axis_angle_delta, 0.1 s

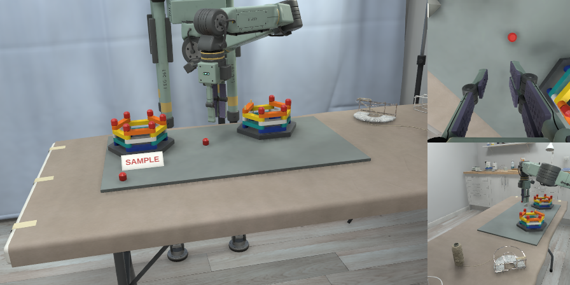R 697 -42 120, -1 0 -100, -81 59 1, 34. Base. Camera 1828 -242 470, -92 16 -36, 18 98 -4

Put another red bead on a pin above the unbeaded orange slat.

position: 2.3 -4.7 -1.0; rotation: -0.41 -0.91 -0.02 0.5
base: 0.0 0.0 0.0
